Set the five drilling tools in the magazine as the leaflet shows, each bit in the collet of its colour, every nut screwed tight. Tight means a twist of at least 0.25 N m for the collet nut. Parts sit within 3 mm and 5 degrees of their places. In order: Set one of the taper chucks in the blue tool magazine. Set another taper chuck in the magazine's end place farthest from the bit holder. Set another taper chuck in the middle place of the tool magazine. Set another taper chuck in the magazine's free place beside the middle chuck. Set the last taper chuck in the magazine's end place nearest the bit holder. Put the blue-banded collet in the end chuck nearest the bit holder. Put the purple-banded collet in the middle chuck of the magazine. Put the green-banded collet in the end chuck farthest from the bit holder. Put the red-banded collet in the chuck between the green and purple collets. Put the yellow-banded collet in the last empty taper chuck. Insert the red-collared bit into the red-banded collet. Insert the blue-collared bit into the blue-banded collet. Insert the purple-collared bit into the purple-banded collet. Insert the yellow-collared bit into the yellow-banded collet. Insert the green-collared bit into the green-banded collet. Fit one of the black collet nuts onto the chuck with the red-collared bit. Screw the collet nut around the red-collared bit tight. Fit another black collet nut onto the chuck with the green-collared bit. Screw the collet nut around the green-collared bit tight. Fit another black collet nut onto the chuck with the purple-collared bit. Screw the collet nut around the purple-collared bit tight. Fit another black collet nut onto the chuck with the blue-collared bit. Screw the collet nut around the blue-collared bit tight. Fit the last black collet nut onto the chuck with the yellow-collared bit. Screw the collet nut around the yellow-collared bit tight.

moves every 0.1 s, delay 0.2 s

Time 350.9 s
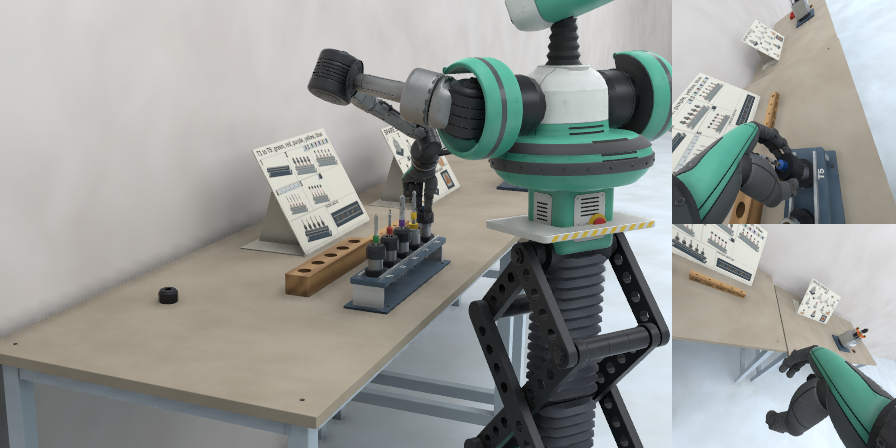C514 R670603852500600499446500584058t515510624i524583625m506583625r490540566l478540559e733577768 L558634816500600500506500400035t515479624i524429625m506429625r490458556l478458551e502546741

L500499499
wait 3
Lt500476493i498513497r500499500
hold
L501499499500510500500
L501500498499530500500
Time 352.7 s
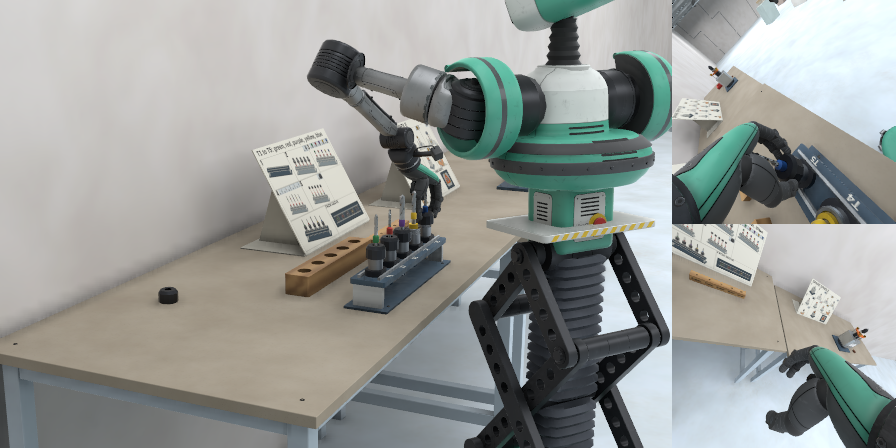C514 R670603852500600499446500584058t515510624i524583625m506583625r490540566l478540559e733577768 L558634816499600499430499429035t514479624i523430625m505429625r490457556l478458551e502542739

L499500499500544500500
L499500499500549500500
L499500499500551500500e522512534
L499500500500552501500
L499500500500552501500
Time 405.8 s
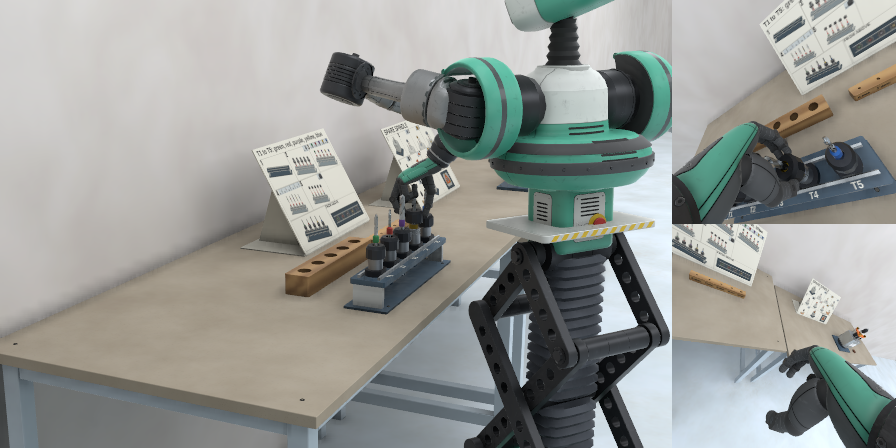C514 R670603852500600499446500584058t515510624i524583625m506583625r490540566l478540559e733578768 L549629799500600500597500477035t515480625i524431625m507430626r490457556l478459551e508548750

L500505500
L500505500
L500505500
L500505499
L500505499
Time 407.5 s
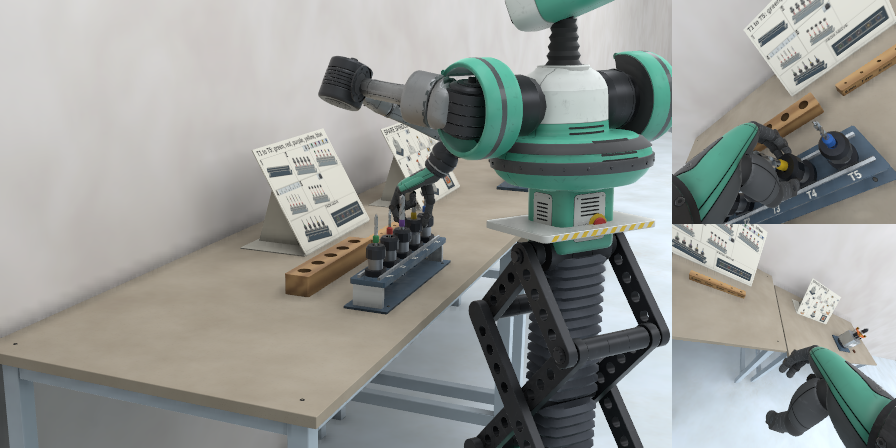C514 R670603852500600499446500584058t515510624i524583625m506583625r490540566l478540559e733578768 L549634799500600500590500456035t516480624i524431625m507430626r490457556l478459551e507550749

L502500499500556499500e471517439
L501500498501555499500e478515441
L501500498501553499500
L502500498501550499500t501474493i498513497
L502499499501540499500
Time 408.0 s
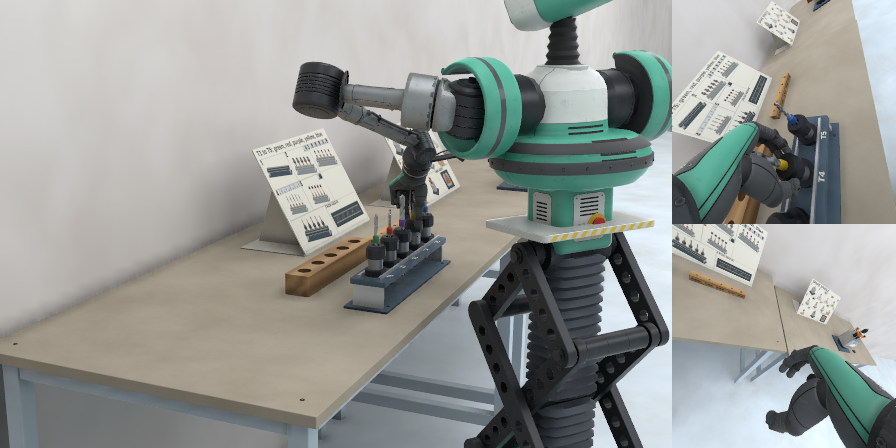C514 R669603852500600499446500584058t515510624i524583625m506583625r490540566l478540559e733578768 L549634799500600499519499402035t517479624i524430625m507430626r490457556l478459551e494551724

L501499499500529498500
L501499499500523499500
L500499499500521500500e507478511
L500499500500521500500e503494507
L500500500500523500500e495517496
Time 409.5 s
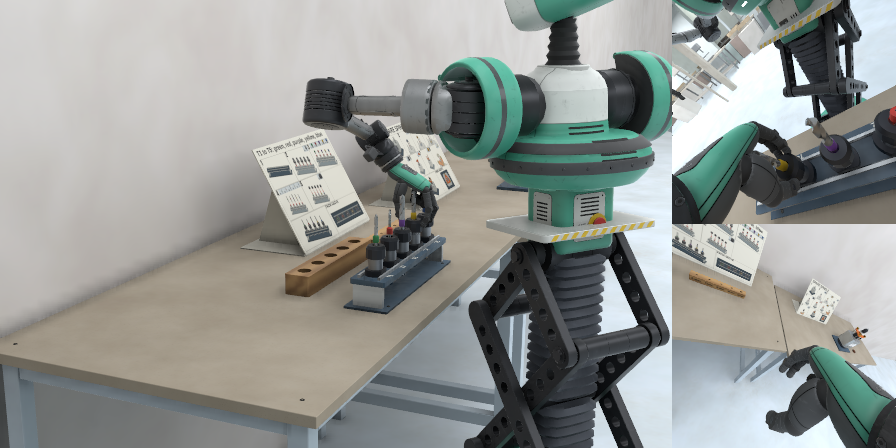C514 R670603852500600499446500584058t515510624i524583625m506583625r490540566l478540559e733578768 L550634798501600500407501538035t516479624i523430626m506430626r490457556l478459551e498559735

L498500499500555501500e525494534
L498500500500555501500e525490530
L498500500500555501500
L499500500500556500500e518490518
L499500501500553500500t501474493i499513496
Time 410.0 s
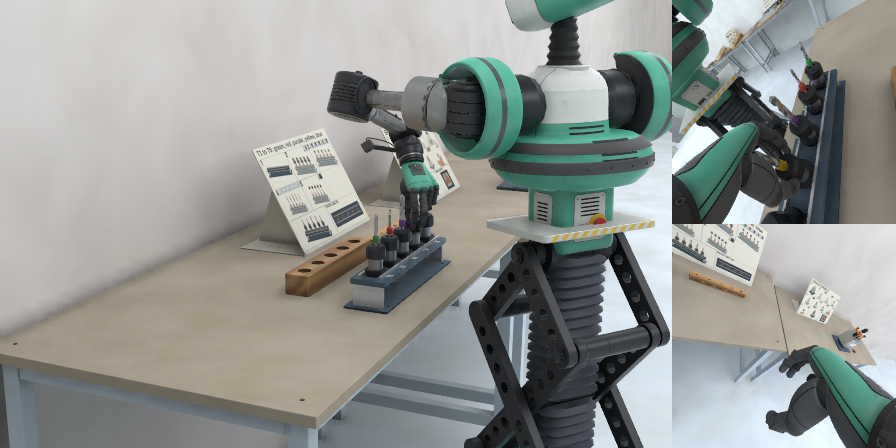C514 R670603852500600499446500584058t515510624i524583625m506583625r490540566l478540559e733578768 L549634798500600500485500599035t516479624i523430626m506430626r490457556l478459551e511558755

L499499501500535501500
L499499500
L499499500500502500500
hold
hold
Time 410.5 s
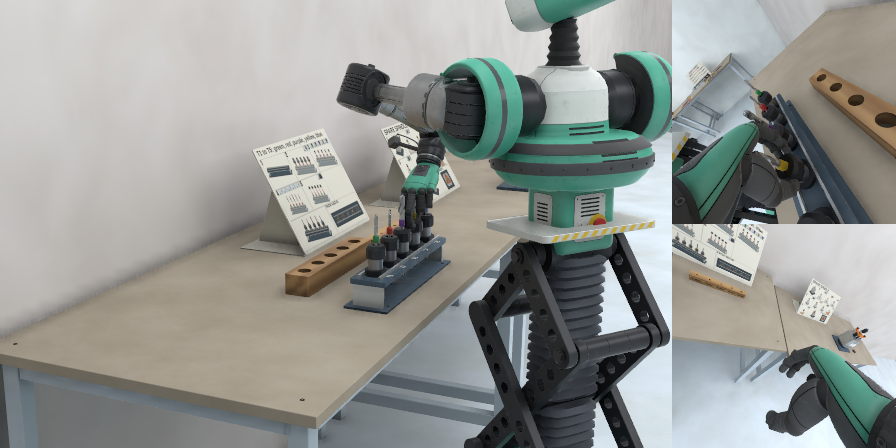C514 R670603852500600499446500584058t515510624i524583625m506583625r490540566l478540559e733578768 L549634799500600500545500589035t515480624i524431625m506430626r490457556l478459551e517554760

Lt501478495i499510498m500511497
L499500500500497500500t500492499i499504499m500504499
L499500500500491500500t500501500i500499500m500499500
L499500500500481501500i500499500m500499500e498502498
L500500499500466500500t501501500i500498500m500498500
L500500499500453500500t501502500i500497500m500498500e488507489
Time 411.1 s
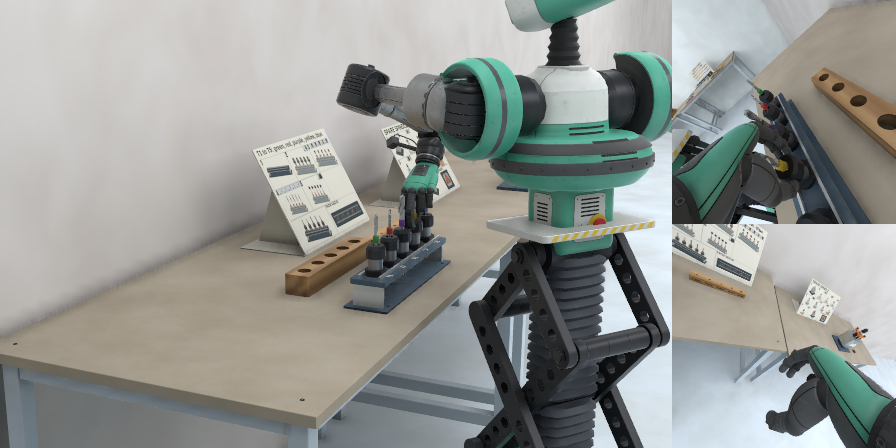C514 R670603852500600499446500584058t515510624i524583625m506583625r490540566l478540559e733578768 L549634799500600499543500590036t514481625i524430625m507429626r490457556l478459551e517555760

L500500499500446500500t501504500i500494500m500495500r500500501l500500501
L501500500500445500500i500494500m500494499r500501504l500500503e479507477
L501500499501445499500t500502500m500496499r500503505l500501503e477502473
L501500499501445499500t500499500r500502506l501502505
L501499500500445500500r500500504l500501503
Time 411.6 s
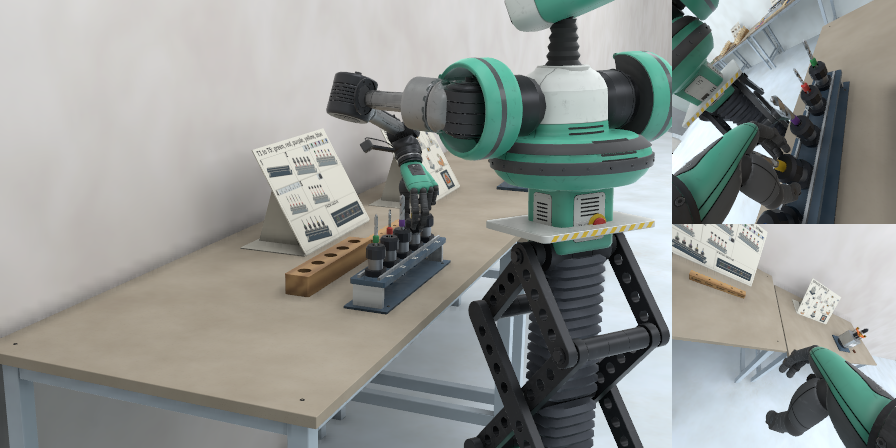C514 R670603852500600499446500584058t515510624i524583625m506583625r490540566l478540559e733578768 L549634799499600499460500592047t515485625i524424625m507423626r490458557l478459552e510558753

L501500499500445499500r500500504l500500503e476499458
L501499500501445499500r500500502l500500502
L501499500501445499500r500500502e482492455
L501499500501446500500r500500502l501500501
L501499500501449500500l501500501e491485465
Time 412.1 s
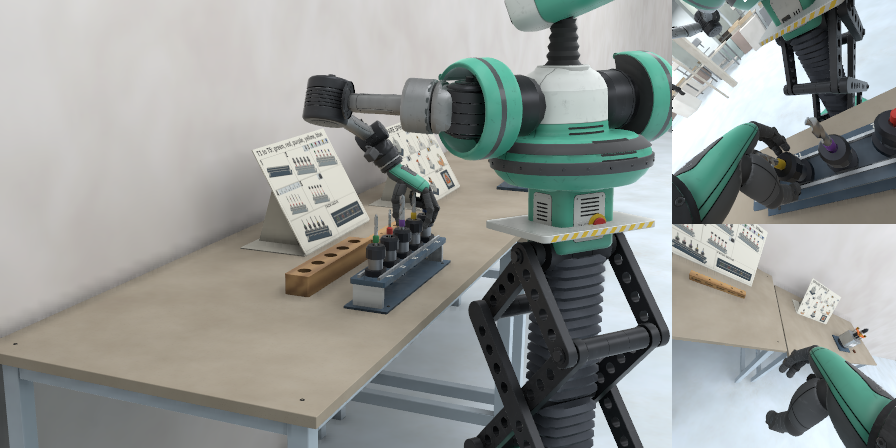C514 R670603852500600499446500584058t515510624i524583625m506583625r490540566l478540559e733578768 L549635798499600499401499515048t515484625i524422625m507421625r490460564l478460557e497558733

L502499500501457499500
L502498500502466499500l500501501
L501499500501471499500
L501499500500473499500e500489494
Re500502500 L502500499500473500500e498504491
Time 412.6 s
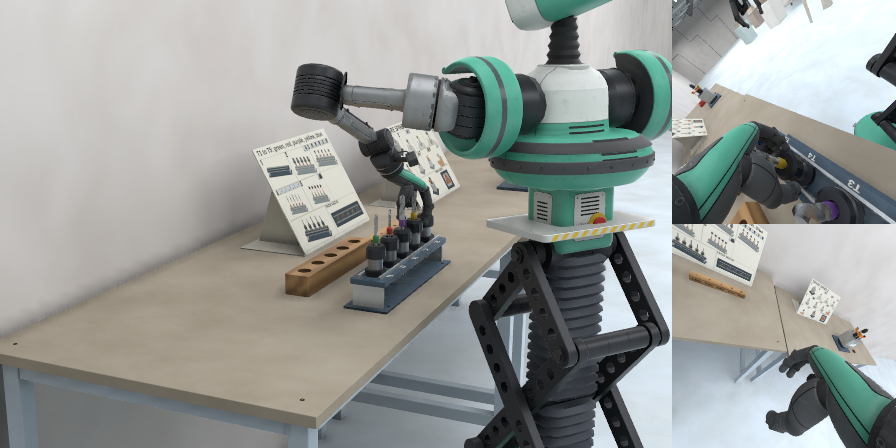C514 R670603852500600499446500584058t515510624i524583625m506583625r490540566l478540559e733577767 L549635798500600499423499436048t515484625i524422625m507421625r490460566l479460559e493550718

Re500501500 L502500499500471500500e496520487
L500499500500470500500e496527487
L499500500500467500500
L499500501500460501500
L499500502500453501500
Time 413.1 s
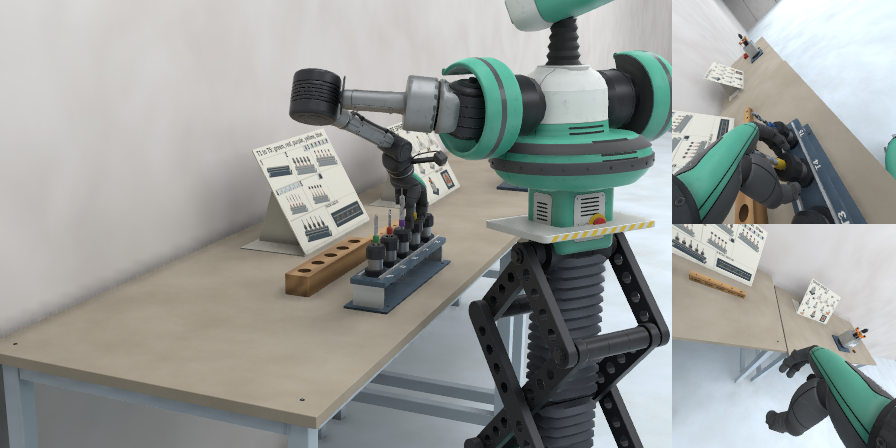C514 R670603852500600499446500584058t515510624i524583625m506583625r490540566l478540559e733578768 L550635798500600499466500406048t515484625i524422625m507421625r490460566l478461560e492555713

L500500502500448501500e507512537
L500500501500446501500
L500499501500446501500e518513552
L500500500499445501500
L500500500498445501500e526519547
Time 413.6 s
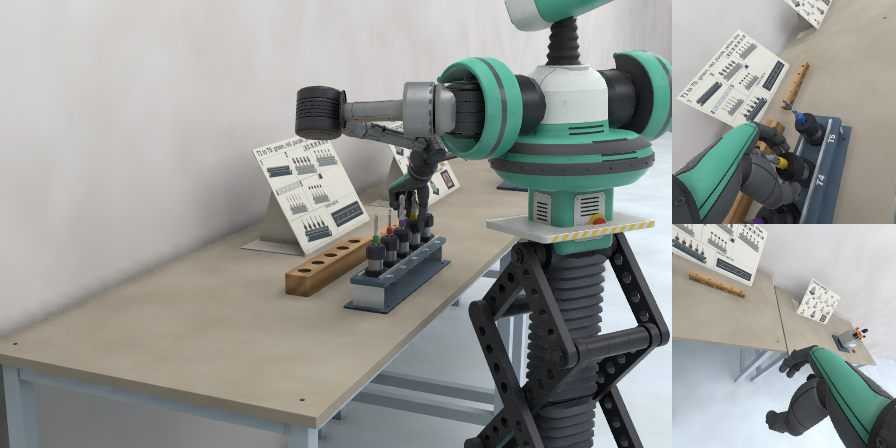C514 R670603852500600499446500584058t515510624i524583625m506583625r490540566l478540559e733578768 L549634799501600501550500413048t515484625i524422625m507421625r490460566l478461560e495563726

L501501500498446501500e526504544
L501501500498446501500e526486542
L500499500499450501500e524480535
L500498500499469501500
hold
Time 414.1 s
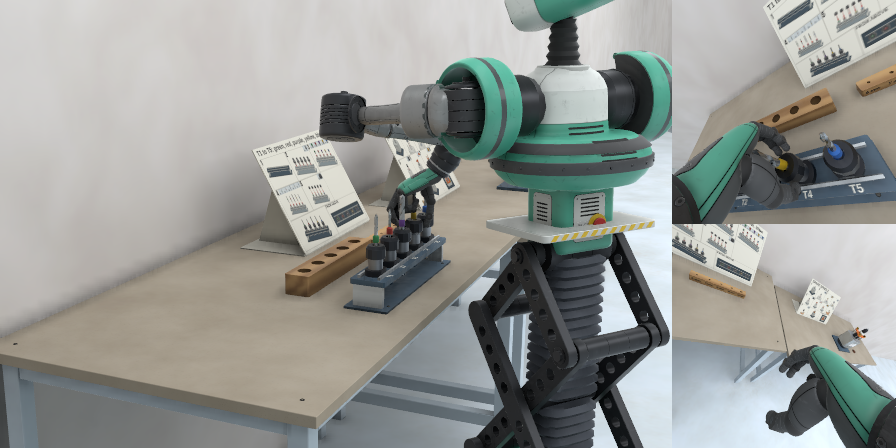C514 R670603852500600499446500584058t515510624i524583625m506583625r490540566l478540559e733578768 L549635799501600501600499495048t515484625i524422625m507421625r490460566l478461560e507566749

hold
L500500499
Lt500496500i500503500m500504500e502496502
L501500500t500495500i500505500m500505500
Lt500495500i500505500m500505500e502491503
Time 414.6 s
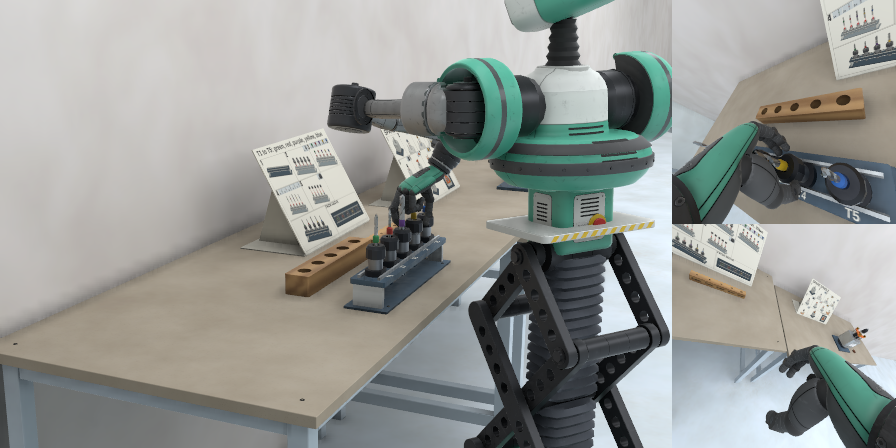C514 R669603852500600499446500584058t515510624i524583625m506583625r490540566l478540559e733578768 L549634799500600501597500522048t515484625i524422625m507421625r490460566l478461560e511564754

L501500499t500495500i500505500m500505500
L500499500500501500500t499501500i500505500m500505500e503492503
Lt500499500i500501500m500501500
L500500500500506500500t500488498i499505499m500505498r500500498l501500499
L501500500500524499500t502477495i499508498m499509497r500500497l501500497
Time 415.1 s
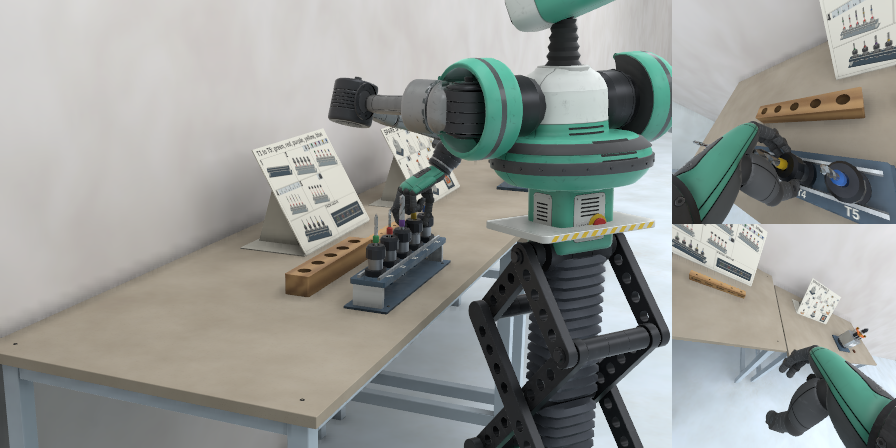C514 R670603852500600499446500584058t515510624i524583625m506583625r490540566l478540559e733578768 L549634799500600500598500522038t516481625i524428626m507427626r490460566l478461560e512560755

L501500500500542499500t502472492i499512497m499512496e487484485
L501500500500551500500t501474493r500500497l501500497
L500499499501552500500t501474492i498514496m500514495r500500497l501499497
L500499499501552499500
L500499500500552500500i498514497r500500497l500500498
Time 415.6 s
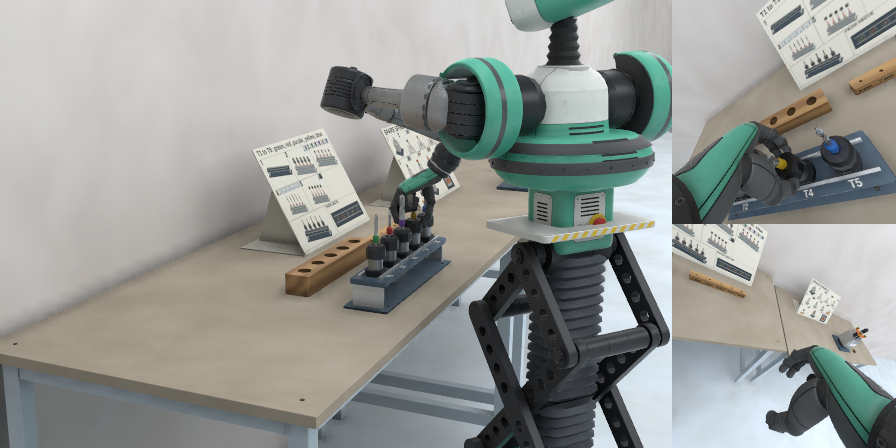C514 R670603852500600499446500584058t515510624i524583625m506583625r490540566l478540559e733578768 L549635799500600500598500479035t516478624i524429625m505428625r490460563l479461557e507554749

L501499499500552500500l500500498
L501499499500552499500r500499497l500500498e480505447
L501499498500552499500e483513446
L500500498501550499500
L500500499501543498500r500499498l500499499
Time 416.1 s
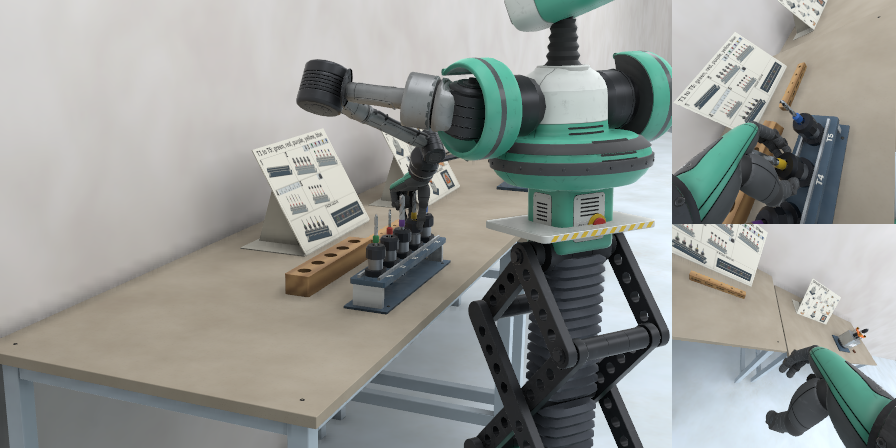C514 R669603852500600499446500584058t515510624i524583625m506583625r490540566l478540559e733578768 L550635799500600499529499404035t516478624i524429625m505428625r490460559l479460553e495551727

L501499499500536498500
L501499499500532499500e506474509
L500499500500528499500t501475493r499499499l500499499e506477512
L499499501500524500500e502496506
L499499500501523500500e497515498
